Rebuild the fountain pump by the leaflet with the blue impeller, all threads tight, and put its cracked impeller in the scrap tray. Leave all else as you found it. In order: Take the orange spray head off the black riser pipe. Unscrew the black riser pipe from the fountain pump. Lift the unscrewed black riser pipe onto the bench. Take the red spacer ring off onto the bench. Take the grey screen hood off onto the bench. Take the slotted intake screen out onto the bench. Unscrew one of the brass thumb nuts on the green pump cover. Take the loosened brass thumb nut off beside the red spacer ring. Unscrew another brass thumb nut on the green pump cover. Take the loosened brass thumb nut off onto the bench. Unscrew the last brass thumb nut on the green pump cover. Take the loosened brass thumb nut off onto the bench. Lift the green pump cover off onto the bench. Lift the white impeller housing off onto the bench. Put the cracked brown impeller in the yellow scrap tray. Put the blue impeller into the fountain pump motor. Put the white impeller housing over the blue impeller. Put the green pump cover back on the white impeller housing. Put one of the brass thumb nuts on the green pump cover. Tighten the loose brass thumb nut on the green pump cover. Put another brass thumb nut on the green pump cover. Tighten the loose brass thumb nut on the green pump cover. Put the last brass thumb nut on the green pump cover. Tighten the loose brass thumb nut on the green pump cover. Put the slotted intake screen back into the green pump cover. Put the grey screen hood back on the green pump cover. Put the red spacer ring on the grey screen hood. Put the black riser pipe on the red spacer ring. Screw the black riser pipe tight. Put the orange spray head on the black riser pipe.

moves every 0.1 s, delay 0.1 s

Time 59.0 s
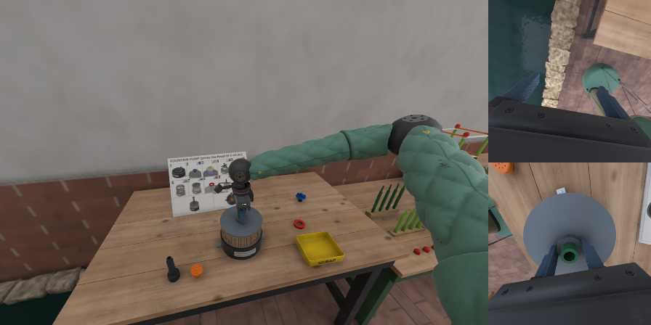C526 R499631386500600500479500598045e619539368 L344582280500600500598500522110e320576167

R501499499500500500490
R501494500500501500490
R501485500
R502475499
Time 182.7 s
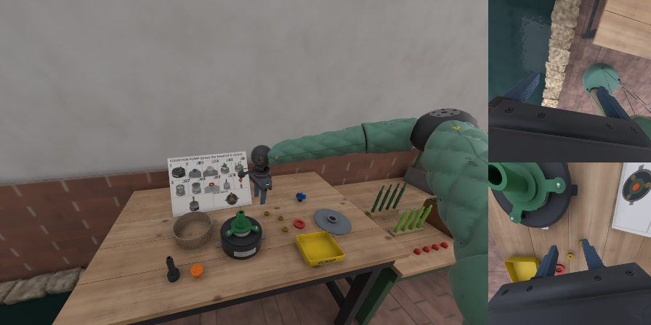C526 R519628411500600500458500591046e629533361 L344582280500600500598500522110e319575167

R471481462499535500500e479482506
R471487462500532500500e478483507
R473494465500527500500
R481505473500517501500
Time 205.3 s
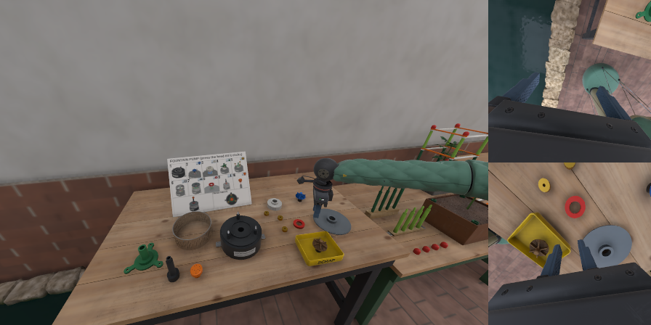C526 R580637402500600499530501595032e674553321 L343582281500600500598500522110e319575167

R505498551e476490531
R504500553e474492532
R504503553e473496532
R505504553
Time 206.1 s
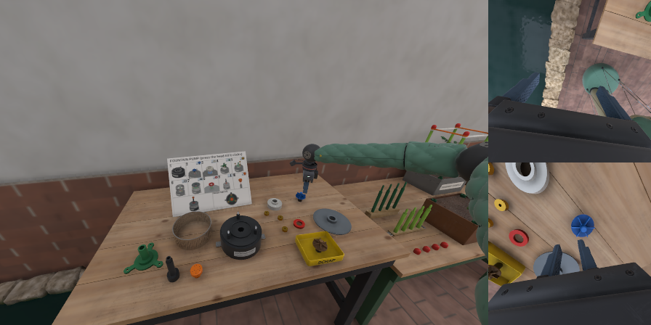C526 R583640448500600499530501595032e653550346 L343581280500600500598500522110e319575167

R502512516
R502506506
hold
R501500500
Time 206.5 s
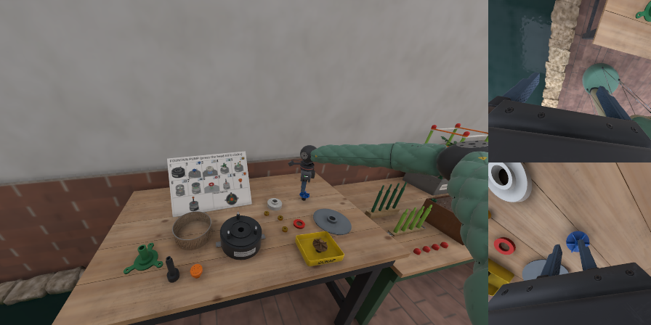C526 R584645455500600499530501595032e647552351 L343581280500600500598500522110e319576166

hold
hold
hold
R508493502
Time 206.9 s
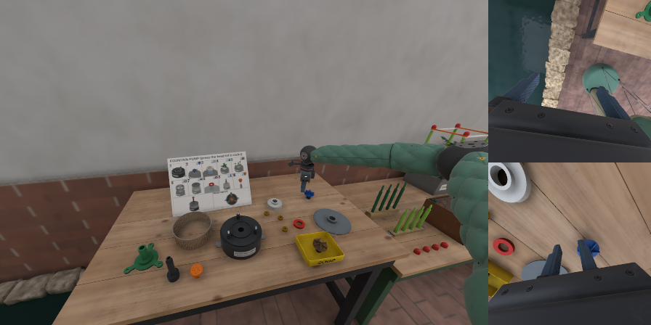C526 R584645455500600500530500595032e647552352 L343581280500600500598500522110e319576166

R516489505
R525495509
R530505513
R523514510
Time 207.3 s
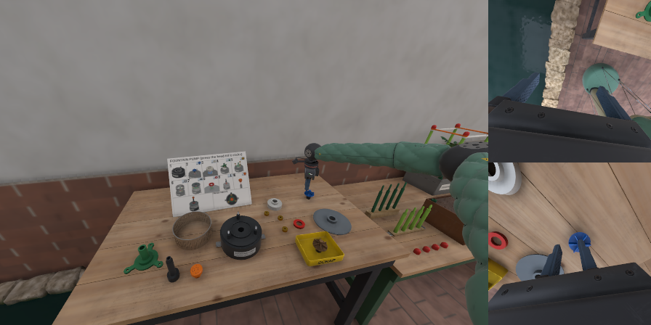C526 R592643459500600500530500595032e648552351 L343582280500600500598500522110e319576166

R512518505
R505516501e493506506
R501510499
R500504499
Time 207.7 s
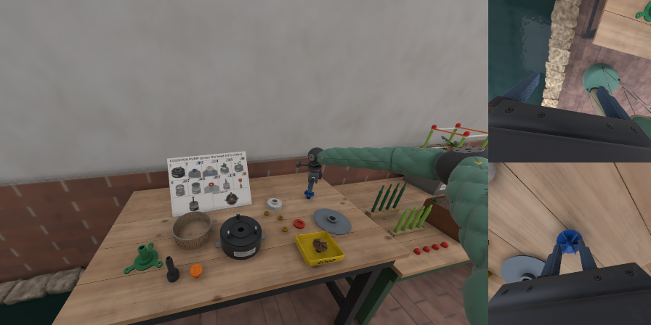C526 R596651461500600499530501595032e647556351 L343581280500600500598500522110e319576166

R500501499
hold
hold
R501499499500500500468
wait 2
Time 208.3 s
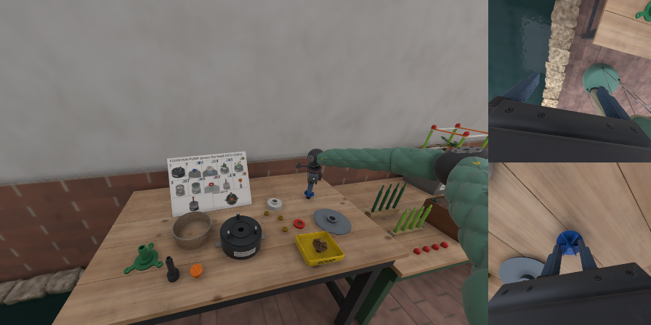C526 R596652461500600499530501595032e647556352 L343581280500600500598500522110e319576166

hold
hold
hold
R499494498
R496485496
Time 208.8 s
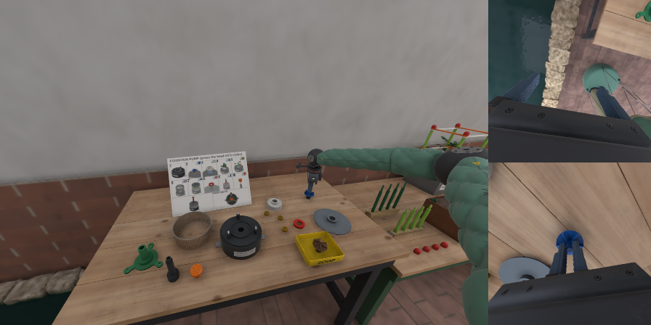C526 R596652461500600499530501595013e647556352 L343581280500600500598500522110e319576166

R487478489
R474478478
R464479471
R460482468e499488499
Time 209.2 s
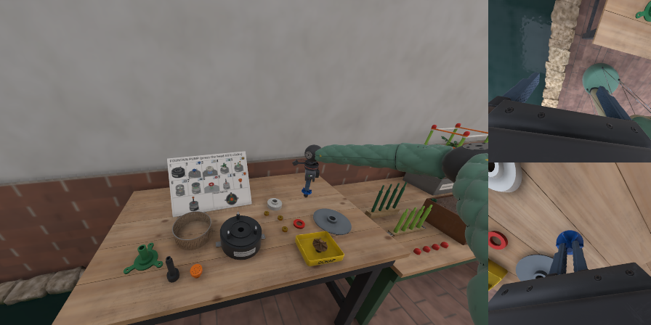C526 R588643454500600500530500595013e649553350 L343581280500600500598500522110e319576166

R458485467
R457486467
R458487467
R457488466e492493506
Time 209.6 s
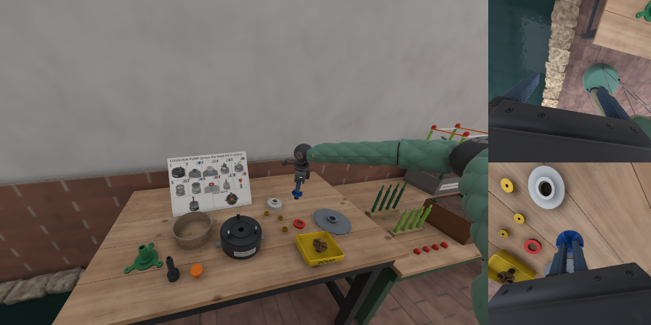C526 R569637440500600500530500595013e650548349 L343581280500600500598500522110e319576166

R458489466e490490507
R459489467e488493509
R458489467e487495510
R457490466e484493512
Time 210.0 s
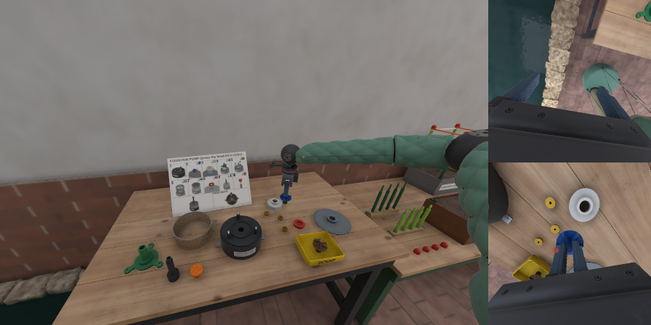C526 R550633426500600500530500595013e648544350 L343582280500600500598500522110e319576167

R458492466e482492513
R458492466e478492515
R458492467e478493515
R458492467500500501500e475494516
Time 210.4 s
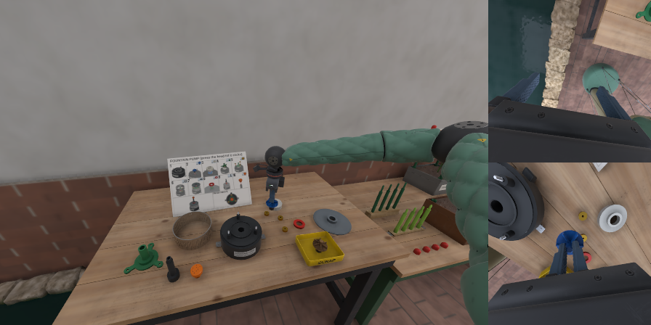C526 R531629411500600500530500595013e641541355 L344582280500600500598500522110e319575167

R458494466e472493517
R457495465
R458496466
R460499468
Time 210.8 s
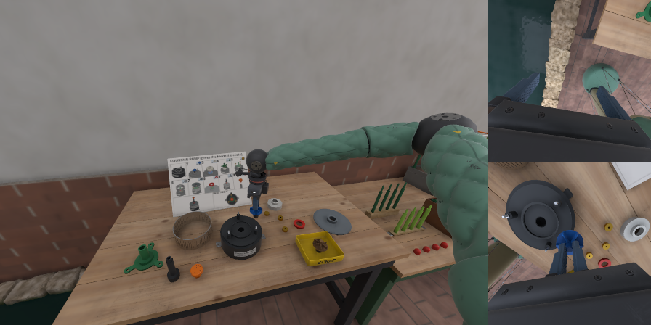C526 R514627398500600500530500595013e630537361 L344582280500600500598500522110e319575167

R467503473e469497516
R478506482
R489505490
R497502495
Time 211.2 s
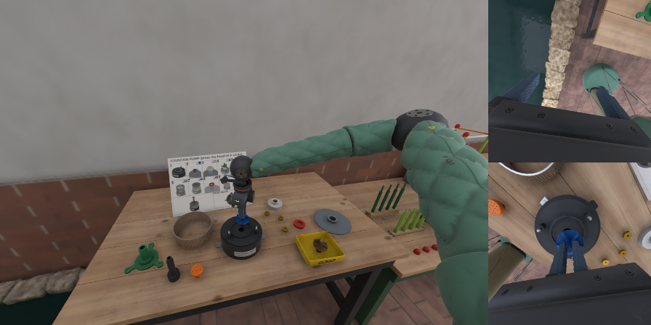C526 R500630386500600500530500595013e620536367 L344582280500600500598500522110e320575167

hold
hold
hold
hold
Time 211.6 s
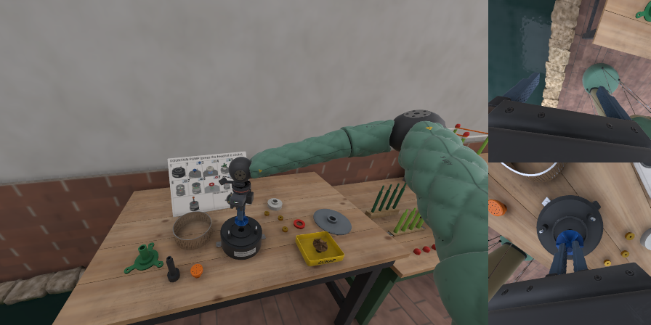C526 R499630386500600500530500595013e618536368 L344581280500600500598500522110e319575167

R500506500
R500512500
R501512499
R502509499
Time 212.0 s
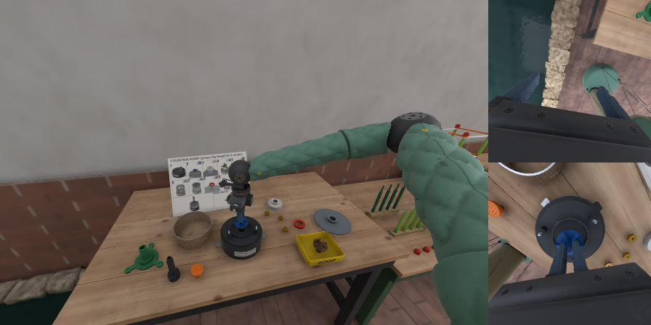C526 R499634386500600500530500595013e618538368 L344582280500600500598500522110e320575167

R501509499
R501511499
R501514499
R501514499
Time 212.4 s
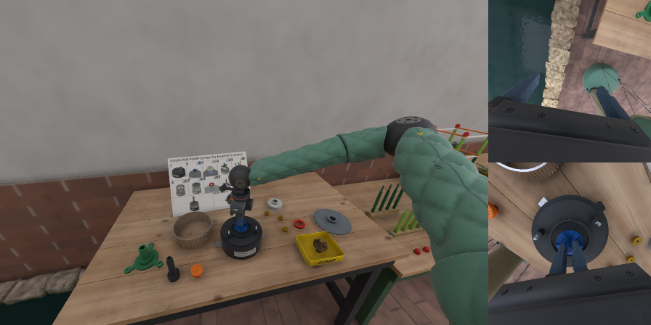C526 R499639386500600500530500595013e617540369 L344582280500600500598500522110e320575167

R501508499
hold
hold
R501500499500500500519
hold
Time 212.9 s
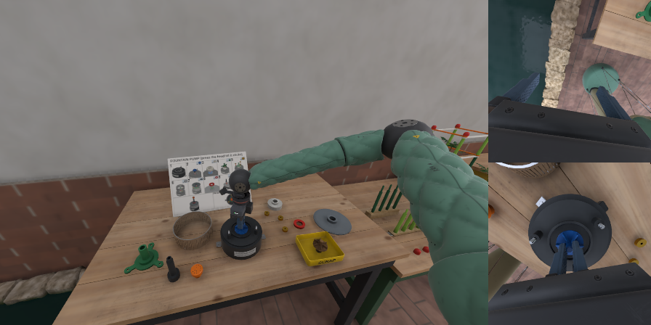C526 R499642386500600500530500595013e616543370 L344582280500600500598500522110e320575167

hold
hold
R501491500e496495501
R502479500e500487498
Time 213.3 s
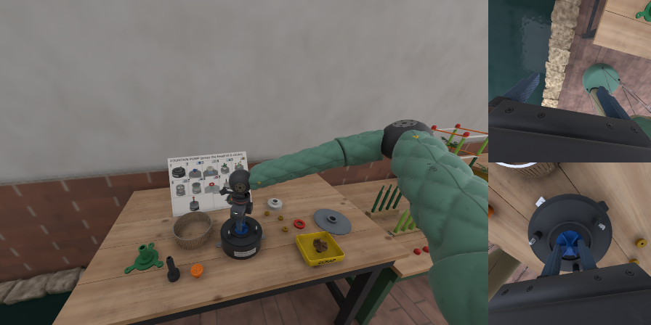C526 R499642386500600499530501595032e616543370 L344582280500600500598500522110e320575167

R507471506500500500524
R515471517
R524478528
R530489535
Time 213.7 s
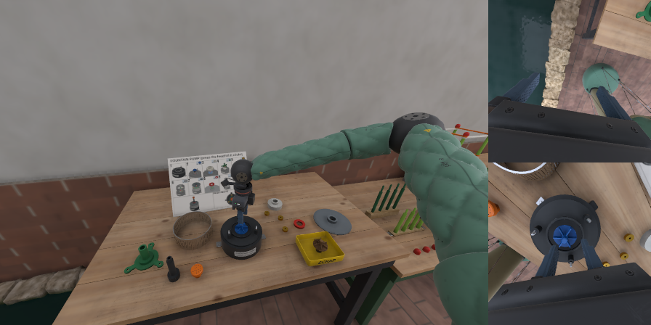C526 R502632390500600500530500595055e620537367 L344582280500600500598500522110e320575167

R533499539
R532504540e512506495
R533507539e510508496
R532510539e507510498
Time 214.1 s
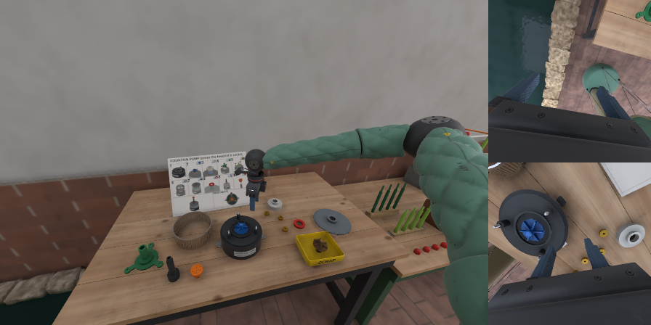C526 R515630406500600499530501595056e628539363 L344581280500600500598500522110e319575167

R533513539e505511499
R531514537501500500500e502512501
R531516537e501514502
R530518536e499514503
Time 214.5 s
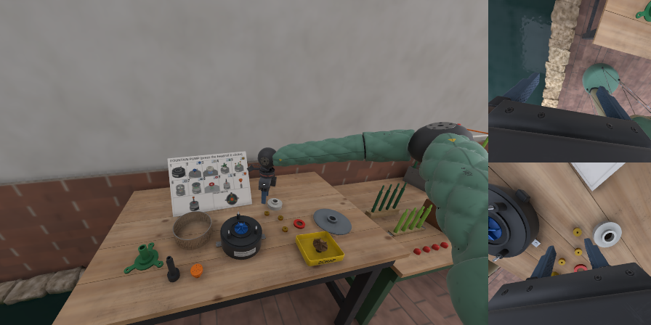C526 R529636424500600499530501595056e632544361 L344581280500600500598500522110e319575167

R529521535e495513505
R527523531
R521521524
R513517514
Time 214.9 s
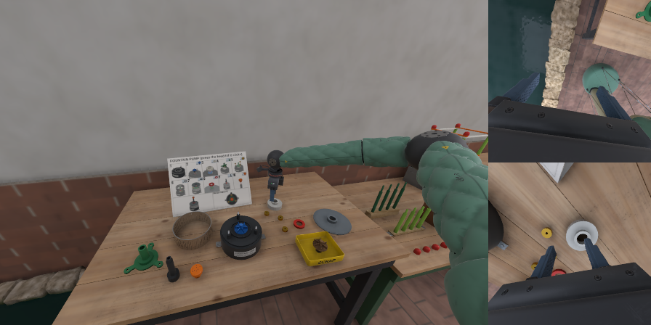C526 R541646439500600499530501595056e632549362 L344582280500600500598500522110e319576166

R506510506
R503503502
hold
R501500499
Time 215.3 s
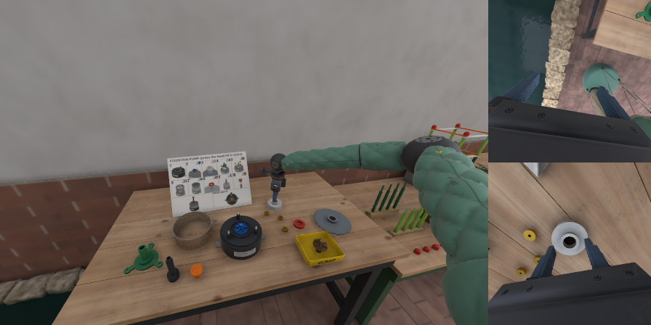C526 R544651444500600500530500595056e632552363 L344582280500600500598500522110e319576166

hold
hold
hold
R501506499
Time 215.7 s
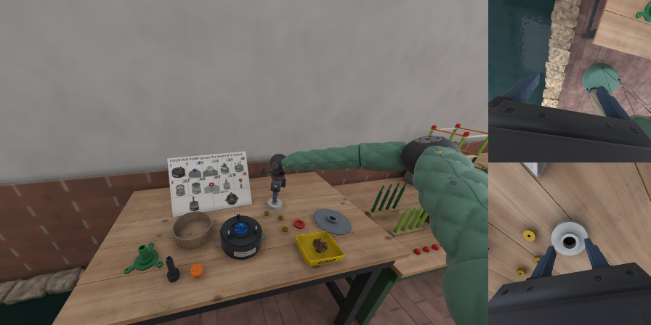C526 R544652444500600500530500595056e632552363 L344581280500600500598500522110e319576166

R501513499
R501513499
R500509499
R500505499
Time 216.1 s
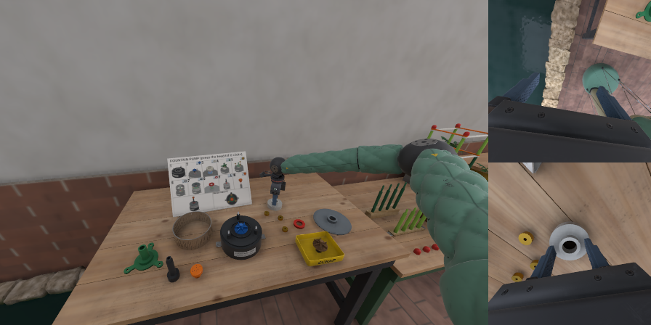C526 R544657444500600500530500595056e631555363 L344581280500600500598500522110e319576166

R501502499
hold
hold
R501499499500500500460
R501499499500500500460
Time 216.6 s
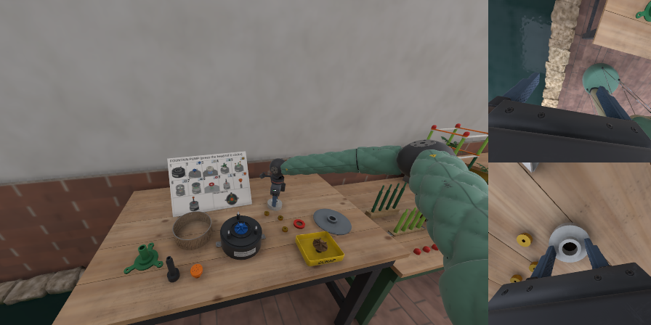C526 R544658444500600500530500595056e631555364 L344581280500600500598500522110e319576166

R501499499500500500460
R501499499500500500460
R501496499
R499486498
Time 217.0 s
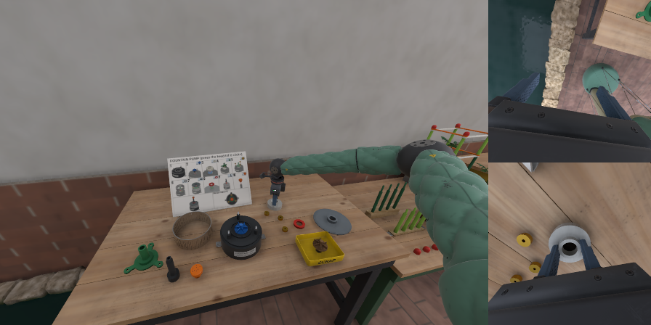C526 R544658444500600500530500595039e631555364 L344582280500600500598500522110e319576166

R496475494
R489467484e501486498
R482463474e500482498
R477467468e498483499
